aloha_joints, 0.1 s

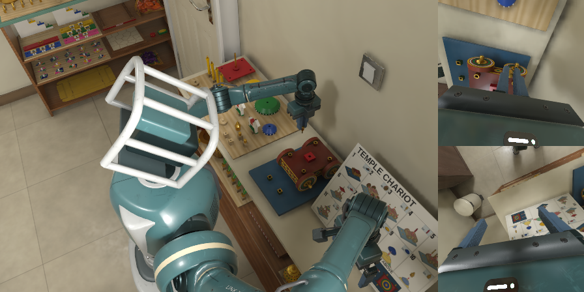R joints -22 135 28 113 -52 74 -143, 392 -277 345, 0 0 -100, 0 100 0, 110. L joints 59 36 -46 71 58 -103 -60, 559 311 151, 0 0 -100, 99 15 0, 10. Torso joints 445. Base. Camera 60 -592 1238, 13 64 -76, 95 -29 -9
[1.033, 0.636, -0.795, 1.241, 1.019, -1.805, -1.050, 0.09, -0.383, 2.356, 0.494, 1.972, -0.902, 1.295, -2.489, 1.00, 0.445, 0.000, 0.000, 0.000]

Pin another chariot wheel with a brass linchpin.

[1.072, 0.564, -0.822, 1.123, 0.982, -1.766, -1.080, 0.00, -0.383, 2.356, 0.494, 1.972, -0.901, 1.295, -2.489, 1.00, 0.445, 0.000, 0.000, 0.000]
